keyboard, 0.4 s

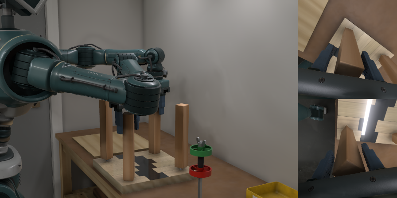R -66 346 1261, 2 100 0, 70 -1 72, 58. L 22 348 1530, 0 100 0, 76 0 -65, 58. Base. Camera 549, 0 20 98, 100 0 0

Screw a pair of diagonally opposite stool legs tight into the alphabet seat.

R> k1 q37 L> f1 q47 l1
